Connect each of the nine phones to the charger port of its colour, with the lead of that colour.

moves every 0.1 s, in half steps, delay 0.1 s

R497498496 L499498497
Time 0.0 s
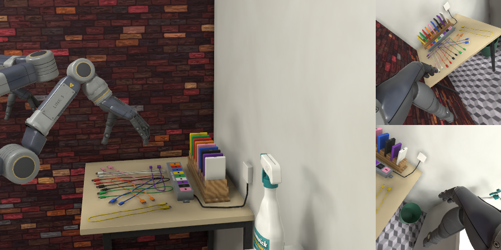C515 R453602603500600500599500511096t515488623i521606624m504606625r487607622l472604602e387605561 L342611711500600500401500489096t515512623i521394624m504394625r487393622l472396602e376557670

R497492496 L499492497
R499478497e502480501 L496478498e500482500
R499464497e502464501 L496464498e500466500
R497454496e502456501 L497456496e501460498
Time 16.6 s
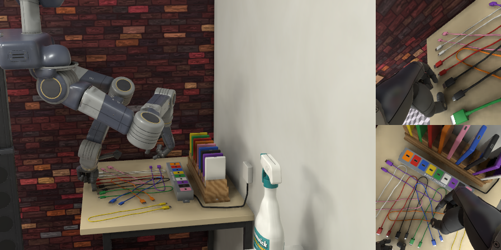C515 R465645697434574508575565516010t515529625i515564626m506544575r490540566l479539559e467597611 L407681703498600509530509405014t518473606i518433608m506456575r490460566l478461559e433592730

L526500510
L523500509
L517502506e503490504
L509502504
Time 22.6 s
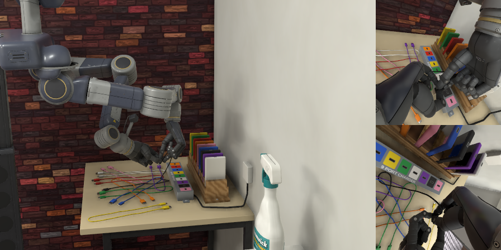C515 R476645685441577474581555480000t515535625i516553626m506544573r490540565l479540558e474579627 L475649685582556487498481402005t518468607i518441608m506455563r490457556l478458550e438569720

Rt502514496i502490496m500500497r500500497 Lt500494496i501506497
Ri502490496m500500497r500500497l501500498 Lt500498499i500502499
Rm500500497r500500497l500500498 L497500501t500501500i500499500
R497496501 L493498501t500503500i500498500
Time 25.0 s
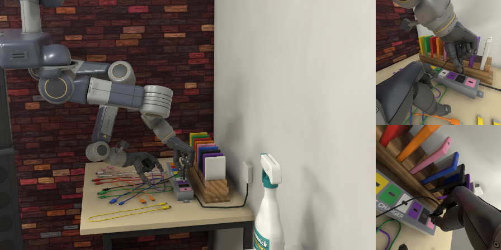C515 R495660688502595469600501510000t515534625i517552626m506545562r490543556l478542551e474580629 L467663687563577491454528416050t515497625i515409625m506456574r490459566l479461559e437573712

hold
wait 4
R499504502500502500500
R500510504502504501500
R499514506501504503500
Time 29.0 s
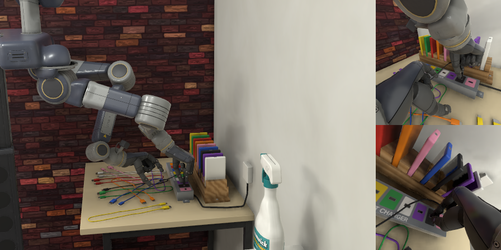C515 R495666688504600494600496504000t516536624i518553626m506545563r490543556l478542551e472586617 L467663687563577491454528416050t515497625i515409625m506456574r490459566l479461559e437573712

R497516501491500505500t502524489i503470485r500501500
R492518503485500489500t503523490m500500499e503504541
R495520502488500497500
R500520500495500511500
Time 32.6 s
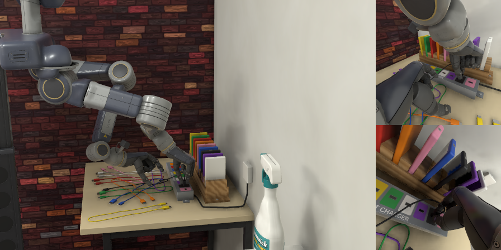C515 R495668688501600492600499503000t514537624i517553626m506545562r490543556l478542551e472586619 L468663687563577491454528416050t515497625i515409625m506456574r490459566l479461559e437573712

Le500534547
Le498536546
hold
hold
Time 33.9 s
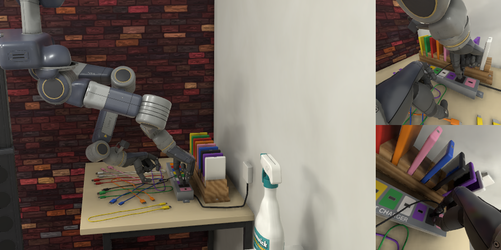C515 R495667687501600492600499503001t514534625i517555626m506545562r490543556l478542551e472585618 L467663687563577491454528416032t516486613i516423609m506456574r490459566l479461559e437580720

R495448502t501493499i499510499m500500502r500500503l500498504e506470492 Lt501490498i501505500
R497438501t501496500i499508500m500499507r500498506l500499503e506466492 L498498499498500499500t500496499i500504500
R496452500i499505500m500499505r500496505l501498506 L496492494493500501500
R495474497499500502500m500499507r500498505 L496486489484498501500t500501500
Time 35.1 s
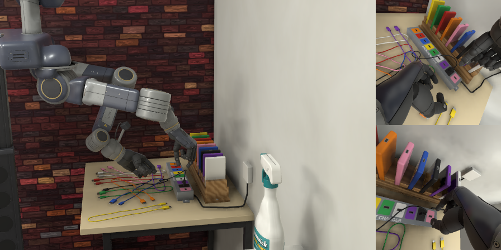C515 R494650685484599502598516485010t515529625i515565625m507543574r490540566l479539560e473578611 L467658678573551454468466412013t517473606i518435607m506456574r490460565l479461559e435584737

R498494490508518515500e496502485 L494496488452466484500
R495494491508518515500 L494496490455462483500i500499500
R495492491508518515500 L493496492457458484500
R495494491508518515500 L494496495460456487500
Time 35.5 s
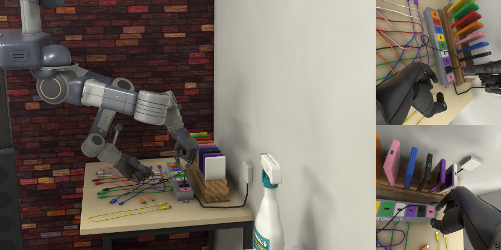C515 R493649683474596511592528474010t515529625i515565625m507543574r490540566l479539560e472579607 L467656675589525461483438423013t517473607i517433608m506456574r490460566l479461560e431595737

R495494491507518514500 L495494496461454488500
R493496492507518514500 L496494498463452489500
R493496492508518515500 L496494500464450492500
R494496490507516517500 L496494503464450496500
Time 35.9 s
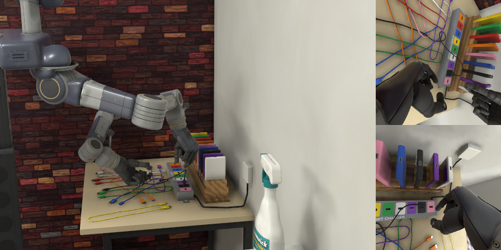C515 R492647681466592521584540464010t515529625i515565625m507543574r490540566l479539560e470582604 L467654675599508489501419442013t517473607i517433608m506456574r490460566l479461560e426606732

R495494493506516516500 L497492505465448499500
R495496493507518514500 L498492508465448499500
R492496494508518515500e494506488 L499492511465450499500
R490496493507518517500 L501490512464450501500
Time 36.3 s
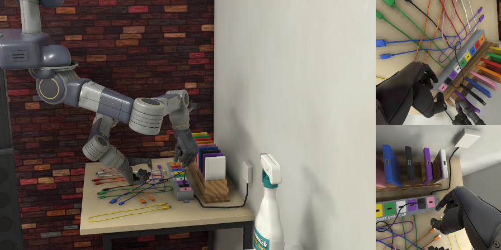C515 R491647680458586531573551456010t515529625i515565625m507543574r490540566l479539560e469584601 L466653677596509526517406469013t517473607i517433608m506456574r490460566l479461560e422612726

R492496494506518516500 L502490514462450502500
R492496494506516516500 L500490518461450503500
R491496496507516514500 L502490523461450503500
R489498495506518516500 L504490524461450503500
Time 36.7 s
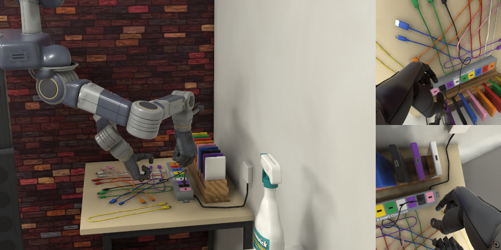C515 R490646679453578541560562450010t515529625i515565625m507543574r490540566l479539560e467586599 L466652682580522556524403505013t517473607i517433608m506456574r490460566l479461560e420614725

R489498495506518516500 L502490528459452503500
R488496497506516516500 L503490530457454502500
R488496497506516516500 L503492535458454500500
R486498498506516516500 L502492537458454500500
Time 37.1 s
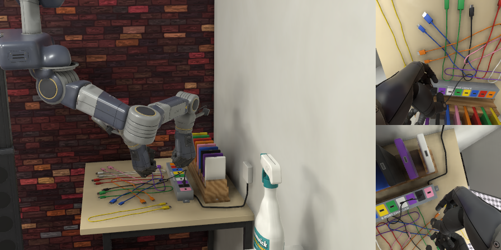C515 R488645678450570551545571446010t515529625i515565625m507543574r490540566l479539560e465589597 L467651688555544571517411542013t517473607i517433608m506456574r490460566l479461560e417617729

R486498498506516516500 L503492541457454497500
R485498499505516518500 L503492546458454495500
R484498501503516517500 L501492549459454494500
R484498501503516517500e495506496 L500494551459454494500
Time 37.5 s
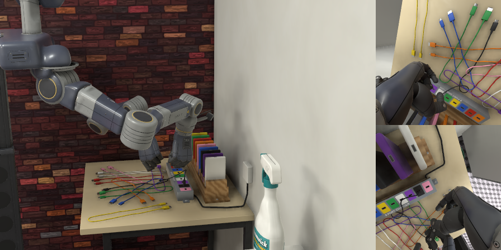C515 R485645677448561560529578445010t515529625i515565625m507543574r490540566l479539560e463593595 L467650696531567568496430571013t517473607i517433608m506456574r490460566l479461560e410622737

R481498502503516517500 L501496554460454492500
R479498503503516517500 L501498558461454488500
R474498508503516517500 L500498564462452486500
R473498509503514517500 L499500566465452485500
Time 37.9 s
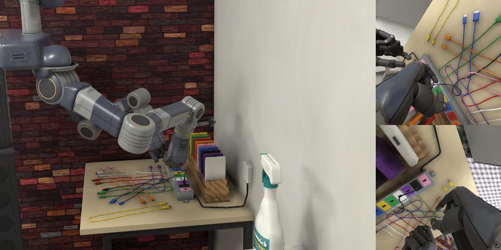C515 R482644678449553567511582444010t515529625i515565625m507543574r490540566l479539560e461595594 L467650707514584552465456582013t517473607i517433608m506456574r490460566l479461560e398629742

R471500515501514516500 L498502570468450484500
R470500517500514513500 L498504570471454486500
R479498512501508507500 L499502544482472491500
L498500514495490497500
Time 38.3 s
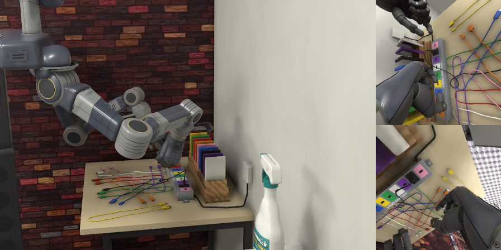C515 R476644681451546574495583444010t515529625i515565625m507543574r490540566l479539560e459599594 L467651722508594533432481571013t517473607i517433608m506456574r490460566l479461560e383636741

R498500499500500500500
hold
L498500499
R497498501
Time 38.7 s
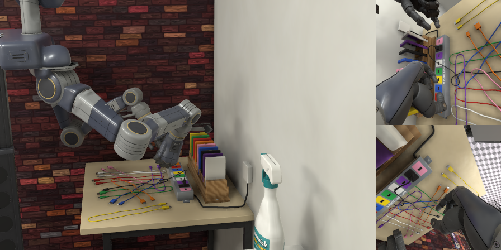C515 R475644682451546574494583445010t515529625i515565625m507543574r490540566l479539560e459599593 L467651723508595530429484569014t517473607i517433608m506456574r490460566l479461560e382636741

R489498508499502502500 L498502519495488497500
R475500519500508504500 L498506555483466490500
R464500529499512506500 L499512581476452486500
R459500534498514504500 L498516592475446488500
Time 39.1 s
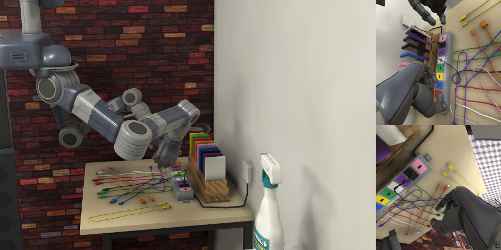C515 R473644684452545575491583445010t515529625i515565625m507543574r490540566l479539560e459600594 L467652728508596526421490561014t517473607i517433608m506456574r490460566l479461560e378637739

R462502537497512501500e501506512 L496522596477444489500
R465502536496512498500e505502513 L497532598478444490500
R465502536495512497500e506504516 L498544597479444492500
R467502537495512497500e508506521 L498556592480444495500
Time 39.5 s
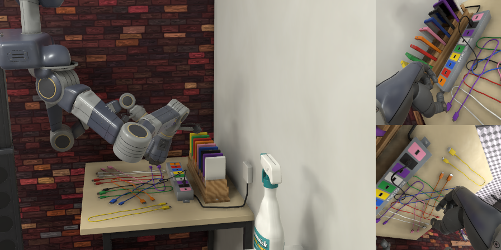C515 R466644691459546579485582444010t515529625i515565625m507543574r490540566l479539560e458602596 L467657748508599511403505524014t517473607i517433608m506456574r490460566l479461560e370639734

R473502534495510497500e508502521 L499564572484456497500
R480502524495508497500e507500519 L499562544490474497500
R487500514e506500512 L498546519496488498500
L498522504
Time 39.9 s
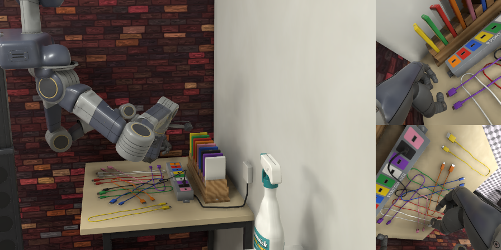C515 R461645698466550580482580442010t515529625i515565625m507543574r490540566l479539560e460603601 L467669763509600502401509493014t517473607i517433608m506456574r490460566l479461560e368640732

hold
hold
hold
hold
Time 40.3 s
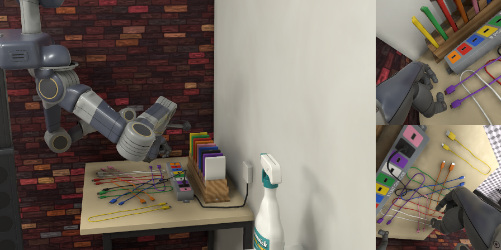C515 R460645699467550580482579442010t515529625i515565625m507543574r490540566l479539560e460603601 L467673765509600501401509490014t517473607i517433608m506456574r490460566l479461560e367640732

hold
R501500498 L499498497
hold
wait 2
L495518511500498500500
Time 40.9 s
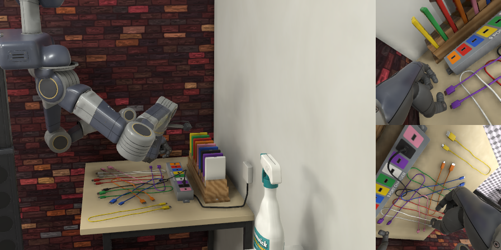C515 R460645699467550580482579442010t515529625i515565625m507543574r490540566l479539560e460603601 L467673764509600501401509490014t517473607i517433608m506456574r490460566l479461560e367640732

L492534521
L491534523500498500500
L494522517
L497514510
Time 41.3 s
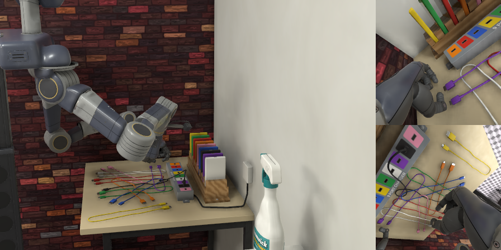C515 R460645699467550580482579442010t515529625i515565625m507543574r490540566l479539560e460603601 L466679768509600501401509489014t517473607i517433608m506456574r490460566l479461560e367640732

L498510499
L500506487
L500502476
L501498474
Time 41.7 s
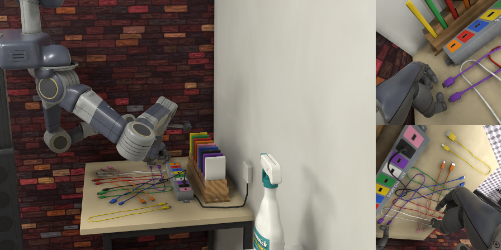C515 R460645699467550580482579442010t515529625i515565625m507543574r490540566l479539560e460603601 L466681768509600501401509488014t517473607i517433608m506456574r490460566l479461560e367640731

L502500477
L501502480
L500504482
hold
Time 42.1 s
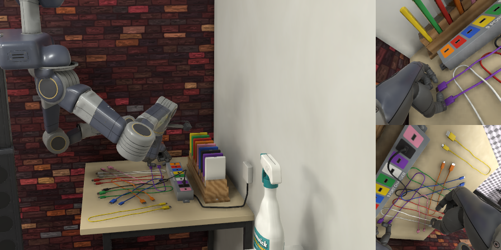C515 R460645699467550580482579442010t515529625i515565625m507543574r490540566l479539560e460603601 L467681763509600501401509488013t517473606i517433608m506456574r490460566l479461560e366640730

hold
Lt502501500
hold
hold
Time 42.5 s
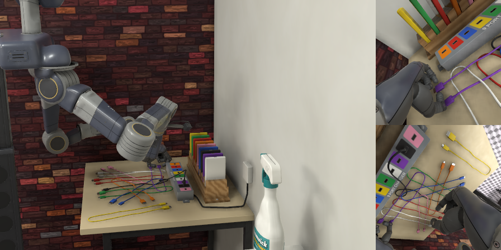C515 R460645699467550580482579442010t515529625i515565625m507543574r490540566l479539560e460603601 L467682762509600501401509488013t517473606i517433608m506456574r490460566l479461560e366640729

hold
hold
hold
Rt500499500i500501500 Lt500499501i500502500
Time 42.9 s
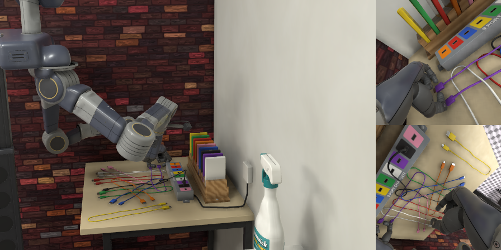C515 R460645699467550580482579442010t515529625i515565625m507543574r490540566l479539560e460603601 L467682762509600501401509488014t518473606i517433608m506456574r490460566l479461560e366640729

Rt500495500i500505500 Lt500495500i501505500
hold
Li501505500
Li500505500
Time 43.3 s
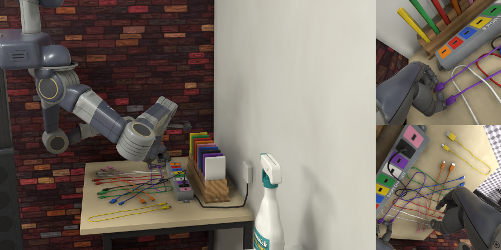C515 R460645699467550580482579442015t515525625i515568625m507543574r490540566l479539560e460603601 L467682762509600501401509488009t518470606i518437608m506456574r490460566l479461560e366640729

Lt500499500i500505500
Li500501499
Lt500499499i500502498m500500499r500500499l500500499
Lt500496498i501505497m500500497r500500497l500500497
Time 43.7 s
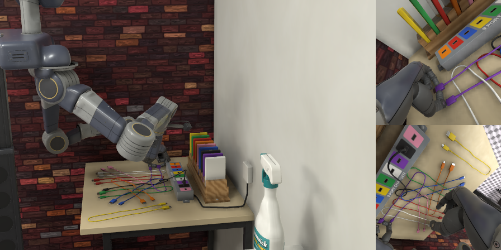C515 R460645699467550580482579442017t515524625i515569625m507543574r490540566l479539560e460603601 L467682762509600501401509488006t518469606i518440608m506456574r490460566l479461560e366640729

Lt500494497i501507497l501500497
L498498499m500500497r500500497
L498492499t501493497i502508497m500500497r500500497l501499498
L498486499m500500497l501500498
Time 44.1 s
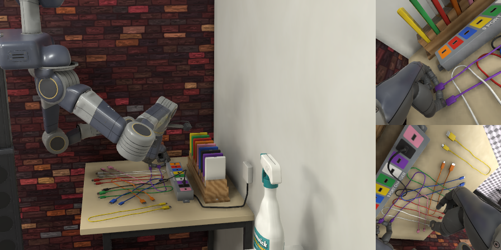C515 R460645699467550580482579442017t515524625i515569625m507543574r490540566l479539560e460603601 L467682762509600501401509488004t518468606i518441608m506456571r490460563l479461557e366640729

L498476499m500500497r500500497l500500498
L498466499m500500497r500500497l500500498
R502498487497500501500 L498454504
R508494473495500502500 L497442507t500493496i500508496m500500497r499499497l500499498
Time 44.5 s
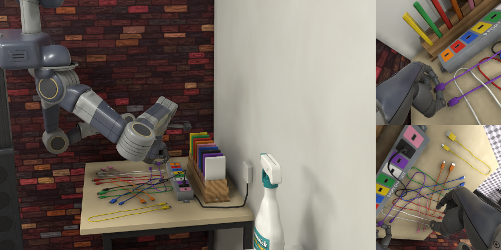C515 R460645699467550580482579442017t515524625i515569625m507543574r490540566l479539560e460603601 L467677762509600501401509488004t518467606i519441608m507456568r491460560l479460554e366640730

R519484451490500502500 L493426505490494497500
R526474432484500501500 L488412501477486493500m500500497l500499498
R529462425479502499500e510454469 L489416481466476493500
R529456430476504495500e515444474 L494430453461470497500m500499498r500499499l500499499
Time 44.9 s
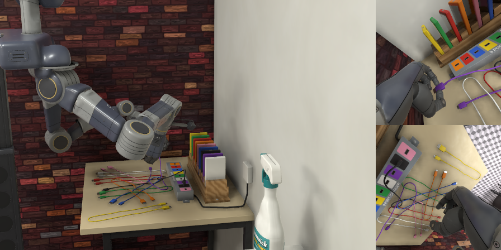C515 R464643689466556576481575436017t515524625i515569625m507543574r490540566l479539560e460600596 L466662762512599494402510483004t518467607i518441608m507456564r490459557l478459552e368640732

R522464449477504493500 L499450424468474507500
R514478471482504496500 L505464402480484519500
R505490489490502497500 L511476390486496524500r500498499e541492531
L513482384490506526500
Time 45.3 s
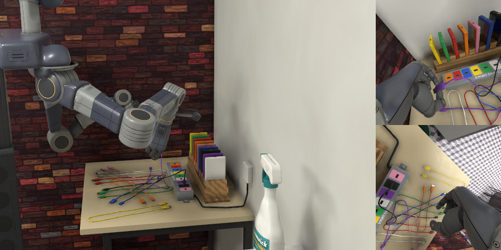C515 R469636677471568567481564426017t515524625i515569625m507543574r490540566l479539560e463590593 L465650746510596474407500464005t518467607i518441608m507455563r490458556l478458551e371639733

L512490382485512522500
L513494380480516515500
L510500383471516506500
L509504384461514499500
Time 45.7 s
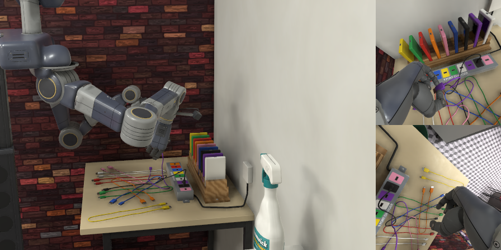C515 R470636677471570566481563425017t515524625i515569625m507543574r490540566l479539560e463590593 L468647720492593464406481472005t518467607i518441608m507455563r490457556l478458551e381637738

L510508387452512493500
R497498501 L510510392445510489500
L508510413450506489500
L505506443463502489500
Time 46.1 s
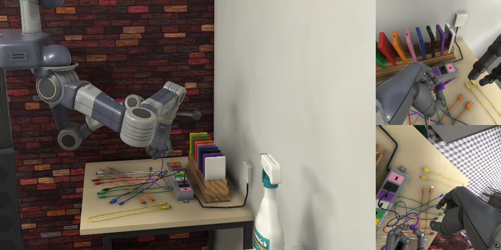C515 R470636677471570566481563425017t515524625i515569625m507543574r490540566l479539560e463590593 L470649694490576436403478489005t518467607i518441608m507455563r490457556l478458551e380638734

L503504470477500491500
hold
hold
hold
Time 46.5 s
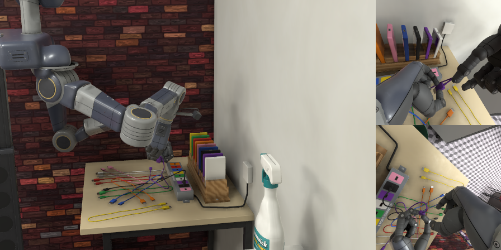C515 R470635677471570566481563425017t515524625i515569625m507543574r490540566l479539560e463590593 L472649685492564424402481494005t518467607i518441608m507455563r490457556l478458551e376639732

hold
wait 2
R496500500
L496500503
hold
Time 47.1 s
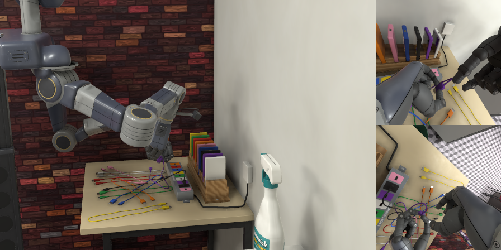C515 R470636677471570566481563425017t515524625i515569625m507543574r490540566l479539560e463590593 L472649686493564424402481494005t518467607i518441608m507455563r490457556l478458551e376639732

L497498501
hold
R497502505497498501500t501507500i500495500
R491516523493498501500
R492530536491498500500t500507500i500495500
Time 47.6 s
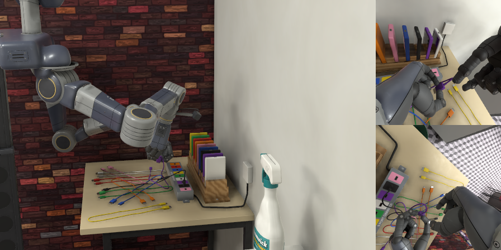C515 R470636677470570565481563424016t515525625i515569625m507543574r490540566l479539560e464590594 L471649686493564424402481493005t518467607i518441608m507455563r490457556l478458551e376639732

R506536534494498499500t500505500i500495500
R517534524t499505500i500495500
R514522513t500505500i501494500
R506510505t500505500i501494500
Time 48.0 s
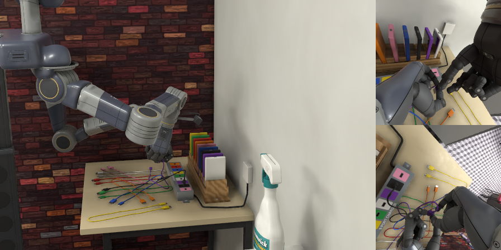C515 R471643684469573561482559421004t515533625i515562626m507543574r490540566l479539560e466591602 L472649686493564424402481494005t518467607i518441608m507455563r490457556l478458551e376639732

R502502501t500505500i501494500
Rt500505500i500494500
Rt500503499i500497499
Rt501510497i502490497m500500498r500500499l500500499
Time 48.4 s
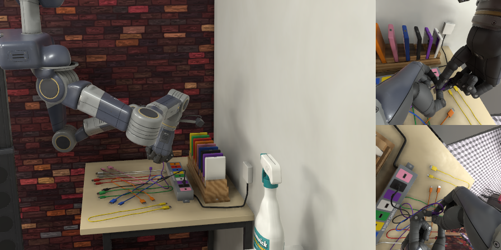C515 R472645684469573562482559421000t515537625i516557626m507543574r490540566l479539560e467592603 L471649686493564424402481493005t518467607i518441608m507455563r490457556l478458551e376639732

Rt502515495i503485495m500500497r500500497l501500497
Rt502516495i503484495m500500497
Rm500500497r500500497
Rt501515495m500500497r500500497l501500497
